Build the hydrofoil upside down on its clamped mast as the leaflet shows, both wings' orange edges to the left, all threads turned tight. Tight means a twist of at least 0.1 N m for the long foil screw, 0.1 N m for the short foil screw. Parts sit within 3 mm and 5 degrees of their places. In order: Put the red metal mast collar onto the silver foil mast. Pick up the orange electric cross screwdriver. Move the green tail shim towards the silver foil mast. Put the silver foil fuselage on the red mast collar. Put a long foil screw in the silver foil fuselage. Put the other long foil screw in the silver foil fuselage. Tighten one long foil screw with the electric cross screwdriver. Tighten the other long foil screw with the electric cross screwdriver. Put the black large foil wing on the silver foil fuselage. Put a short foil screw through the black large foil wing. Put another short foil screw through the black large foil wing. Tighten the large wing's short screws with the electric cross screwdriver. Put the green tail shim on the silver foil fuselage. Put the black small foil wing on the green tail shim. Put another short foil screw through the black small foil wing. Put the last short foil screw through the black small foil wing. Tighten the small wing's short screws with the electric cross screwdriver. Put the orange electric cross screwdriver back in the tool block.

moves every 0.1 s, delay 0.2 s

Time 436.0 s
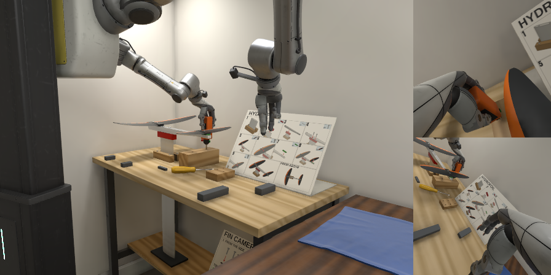C510 R543537489500600500536500593074t511506634i525596636m507597635r489544571e525420411 L499556628500600500439500421036t514475634i526424636m507423636r488432631e400470600

Lr500499500
Lt500499500i500499500m500499500
Lt500500499i500499500m500499500r500498500
Lt499504499i500495499m500495499r500495500
Lt499507500i500493500m500493499r500489500
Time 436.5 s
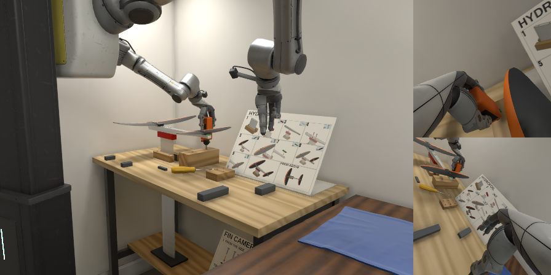C510 R543537489500600500536500593074t511506634i525596636m507597635r489544571e525420411 L499556628500600500439500421041t514478634i526421636m507421636r488431631e400470600

Lt499508500i499491500m499492499r500486500
Lt499508500i499491500m499491500r501487500
Lt499508500i499491500m500492500r501485500
Li500495500m500495500r500489500
hold
